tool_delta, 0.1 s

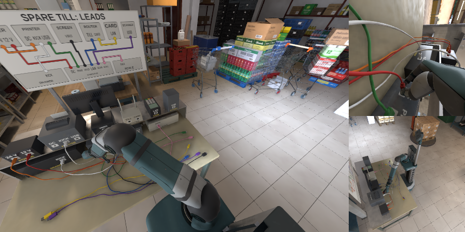R -545 713 433, -22 66 72, -92 10 -38, 0, tips 11 36 124, 17 55 126, 6 38 70. Base. Head -28 42. Camera 766, 0 67 74, 100 0 0

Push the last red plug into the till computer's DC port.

R499500502500500500501t507525490i504475488m500500500 B500500500
